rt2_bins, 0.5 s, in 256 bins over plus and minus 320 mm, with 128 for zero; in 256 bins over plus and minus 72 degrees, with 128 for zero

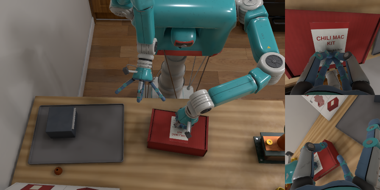R 418 -182 994, 78 -12 -61, -61 8 -79, 39, tips 0 -27 123, 96 0 108, 0 26 123, -96 0 108. L 484 -10 910, -5 -22 -97, 61 -78 14, 5, tips 0 10 123, 8 0 121, 0 -8 122, -10 0 123. Base. Camera 944 -151 1899, -51 -2 -86, -3 100 0

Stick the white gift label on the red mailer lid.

0 128 128 128 128 128 128 175 128 128 128 128 128 128 128 128 128 128 128 128 120 129 129 128 128 128 240 128 128 128 128 128 128 128 128 128 128 128 128 128 128 128
